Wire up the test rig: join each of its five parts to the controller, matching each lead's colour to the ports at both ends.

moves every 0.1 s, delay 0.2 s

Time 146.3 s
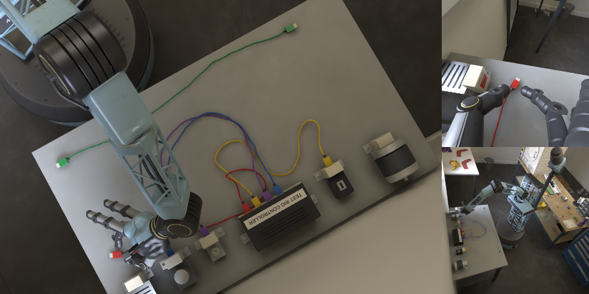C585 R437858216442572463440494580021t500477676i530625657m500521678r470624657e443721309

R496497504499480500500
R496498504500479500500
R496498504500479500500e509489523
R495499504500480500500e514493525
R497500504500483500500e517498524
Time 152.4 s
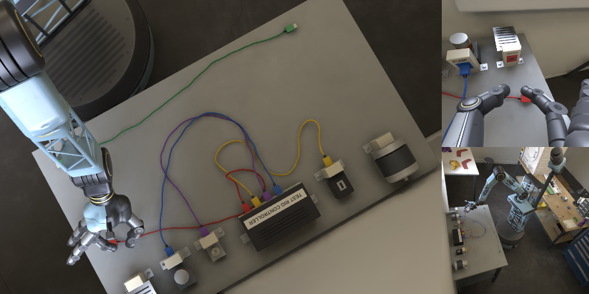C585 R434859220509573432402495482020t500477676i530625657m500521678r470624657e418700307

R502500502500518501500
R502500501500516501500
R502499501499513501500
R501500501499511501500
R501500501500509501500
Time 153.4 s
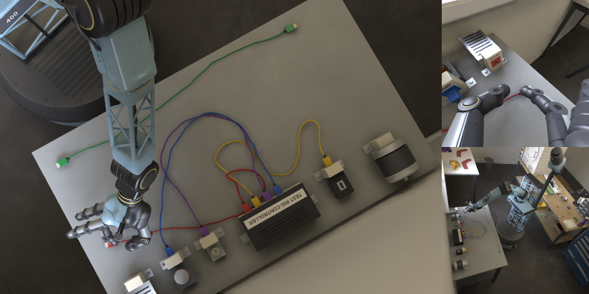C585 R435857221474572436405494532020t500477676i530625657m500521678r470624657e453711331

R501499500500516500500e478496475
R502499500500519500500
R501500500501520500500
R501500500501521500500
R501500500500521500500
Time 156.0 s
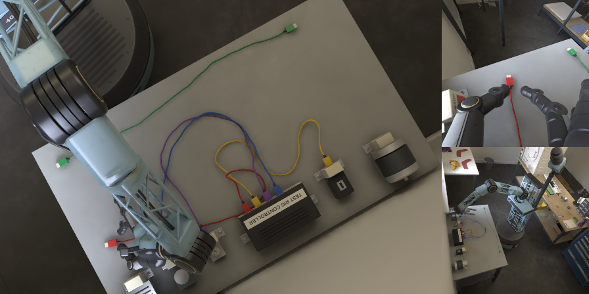C585 R436860222431572503498494600020t500477676i530625657m500521678r470624657e432734292

hold
R498501500500497500500
R498502499500495500500
R497503499500494500500
R497504499500493500500
R496505499500491500500
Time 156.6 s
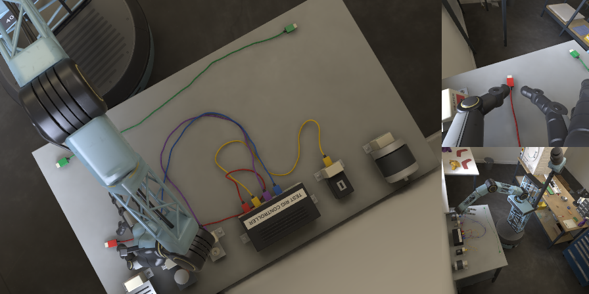C585 R436860222431572499493494600020t500477676i530625657m500521678r470624657e432733293

R496506499500490500500
R495506499500491500500
R496508499500492500500
R497509499500494499500
R498510500
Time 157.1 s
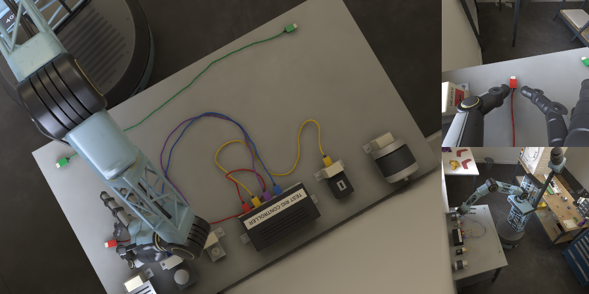C585 R434863221432572489478493597020t500477676i530625657m500521678r470624657e432730294

R499509500499499500500
R500507500
hold
hold
R500501500t500504500m500497500
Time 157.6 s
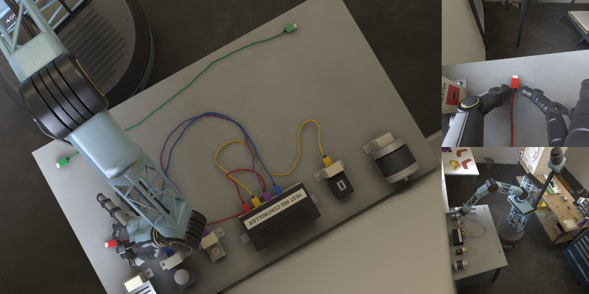C585 R433867221432572486474494596020t500477676i530625657m500521678r470624657e433731294

R500500500t500505500m500495500
Rt500505500
R500501501t500505500m500495500
Rt500505500m500495500
Rt500505500m500495500
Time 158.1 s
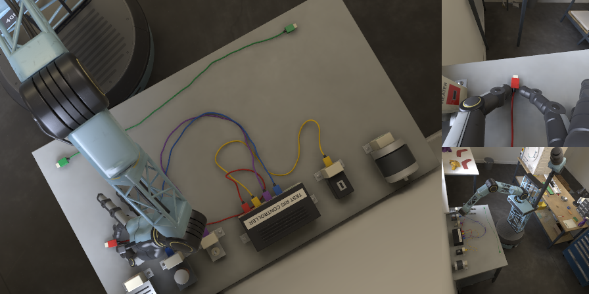C585 R433867221432572486474495596012t500481676i530625657m500517678r470624657e433731294

Rt500503500m500498500
Rt500504498i500498502m500493497r500498502
Rt500506497i500496504m500491496r500496504
Rt500505498m500493497r500495504
Rt500505498m500494498r500497502
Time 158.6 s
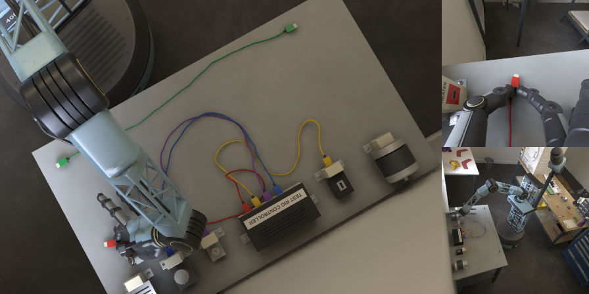C585 R433867221432572486474495596001t500486675i530624657m500510677r470624658e433731294

Ri500498502m500494498r500499501
Rt500505498i500497503m500492497r500501499
Rt500506498i500496503m500491496r500501499
Rt500507498i500496503m500490496r500498501
Rt500507497i500496503m500489495r500495504
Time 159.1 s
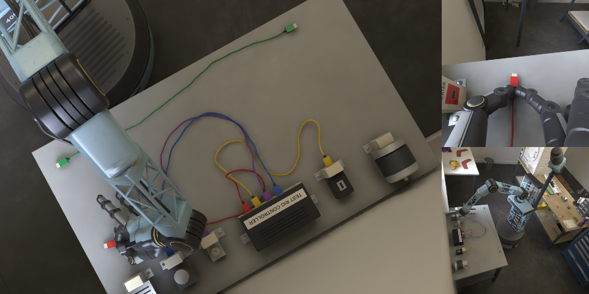C585 R433867221432572486474494596000t500488675i530620661m500508677r470618663e433732294

Rt500508497i500494504m500488495r500493505
Rt500509496i500494504m500487494r500493505
Ri500494504m500486493r500496503
Rt500510496i500495503m500484493r500496502
R500498499t500511495m500483492r500497502
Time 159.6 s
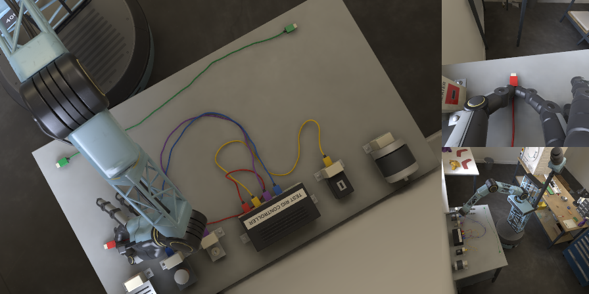C585 R433867221432572486474494596000t500488675i530611668m500508677r470613666e433732294

R500496499500499500500t500512495i500497501r500498501
R499493500500498500500t500513494i500499500m500481490r500496502
R499489501499495500500t500514494i500499500m500480490r500496502
R500483501499492500500t500513494i500496503r500493504
R500480502499489500500i500494504r500492505
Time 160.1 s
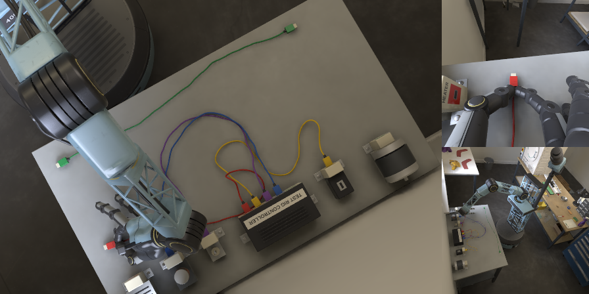C585 R433866221432572486473493596000t500488675i530606670m500508677r470610668e432730294

R499481502500486500500i500493504r500492505
R498484502500483500500i500494503r500493504
R498489502499481500500t500515493i500495502m500478488
R498495502499480499500t500518491m500474485
R498499502500480499500t500516492i500497501m500476487r500498501e501481517
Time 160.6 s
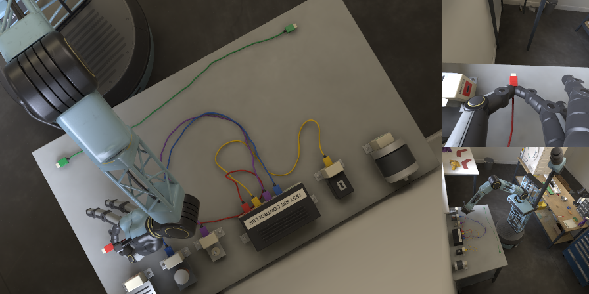C585 R433857221438572469450495587000t500488675i530598675m500508677r470599675e431716302

R497500501500480500500t500518491m500474485
R498500501499480500500t500520490m500471483
R497500501499480499500t500521489i500501500m500470482
R497500501499480499500i500503499m500469481r500501499
R497501501500480499500t500522488i500504498m500468480r500502498
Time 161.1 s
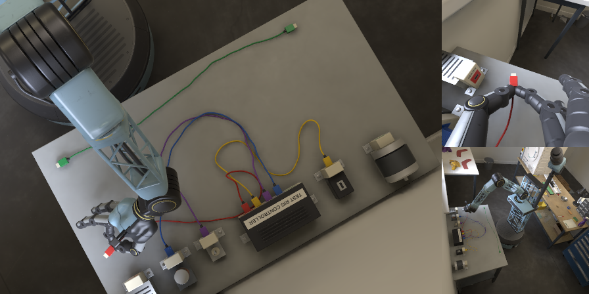C585 R432856221451572451426495567000t500489675i530595676m500508677r470597676e431709309

R498501501500479499500t500523488m500467480r500503498
R496500500500480499500i500503499m500466479
R496501501500482500500t500524487m500465478e499493506
R497501500499484500500e487493496
R497501500499483499500t500525486i500499500m500463476
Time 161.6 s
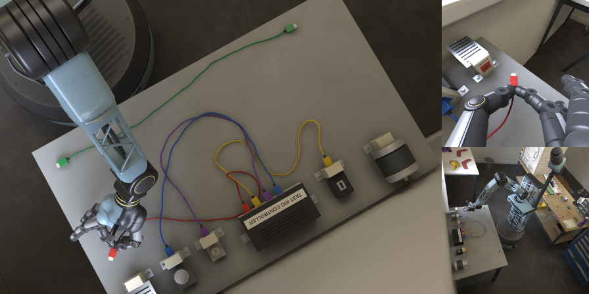C585 R431857221473573437407497537000t500489675i530599674m500508677r470599674e431703314

R496500499500483499500
R496500499500482499500t500527485i500498501m500462474r500499501
R498500499500480499500
R496500499500479499500t500528484i500498501m500460473r500498501
R496500498500479499500i500498501m500459472r500498501
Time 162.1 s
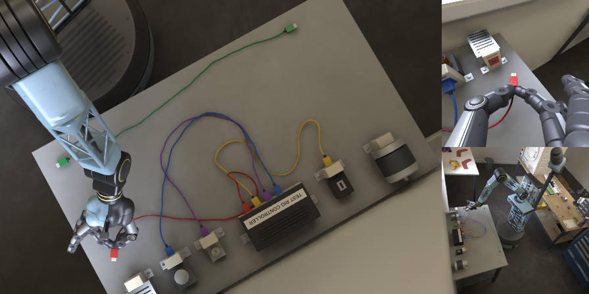C585 R430857221495572431400498505000t500489675i530599674m500508677r470599674e416699308

R498501498500479499500t500529483i500498501m500458471r500498501
R498501496500480498500
R497500495500481498500
R498500494500483499500i500498500m500458470r500498501
R502501490500487499500
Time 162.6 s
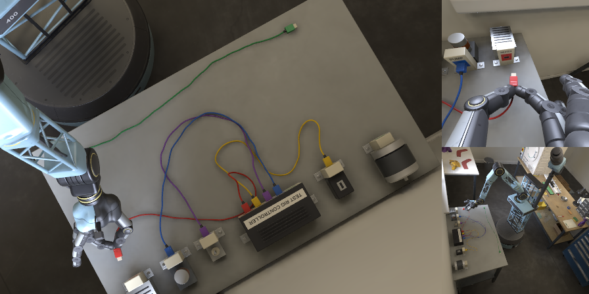C585 R429858220520573434405499470000t500489675i530596676m500508677r470596676e394698298

R506502486500492499500
R508502485500495499500m500458471
R506500488t500526485i500500501m500462475r500499500
R504499493t500522489i500497502m500469481r500497501
R502500497t500516492i500494503m500476487r500495502
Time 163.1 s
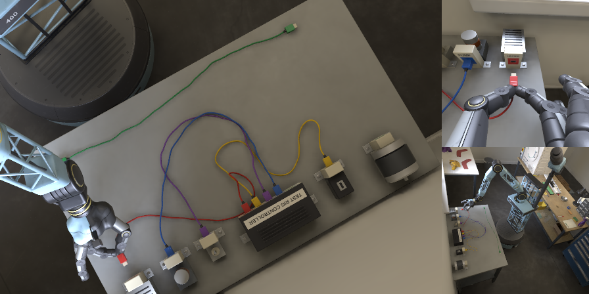C585 R432859215531572439411500454000t500489675i530594676m500508677r470595676e385701293

Rt500513494i500497501m500480490r500497501
Ri500500499r500499500
Ri500503499r500502499
hold
hold
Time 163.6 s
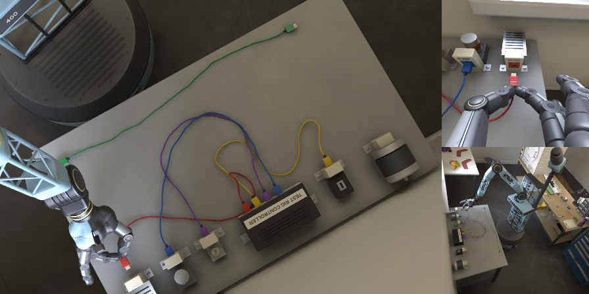C585 R432858214532572438411500454000t500489675i530591677m500508677r470591678e385701293

R501500497
R503500494500501500500i500501499r500502499
R504500492
R505500493500501500500
R504500494
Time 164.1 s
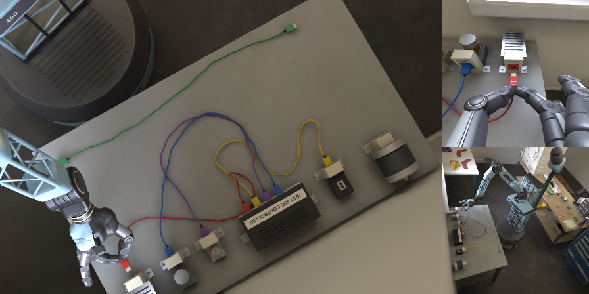C585 R433859212531572438411500455000t500489675i530594676m500508677r470594676e385702292

R504500494
R504500494
R503499495
R503499496
R502499496
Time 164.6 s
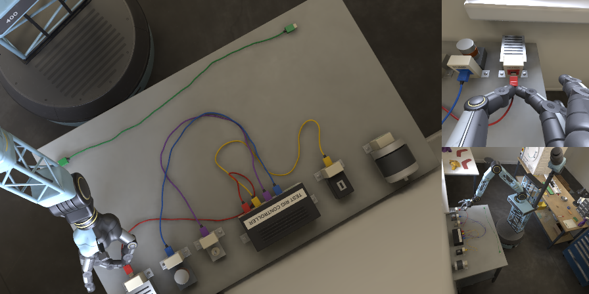C585 R435859209531572438410500455000t500489675i530594676m500508677r470594676e387703292

R502501497497500499500
R502501497494500497500t500515493m500478488
R502502496491500495500t500518491m500473485
R501502496490500494500t500521489m500469481
R501503495490501495500t500524487m500465478
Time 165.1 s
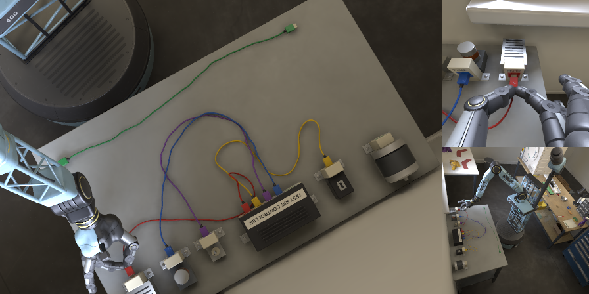C585 R436859208532569435411500455000t500489675i530594676m500508677r470594676e387704291

R502501493491501495500t500527485m500461474
R504501491493500497500t500530483m500458470
R504501489
R505500488
R505500488t500529483
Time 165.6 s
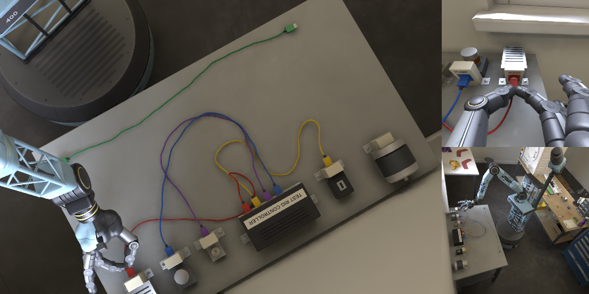C585 R437859207537557427411500455000t500489675i530594676m500508677r470594676e385710286

R505501487
R504502488
R503503492
R502502496
R500502499e506501500
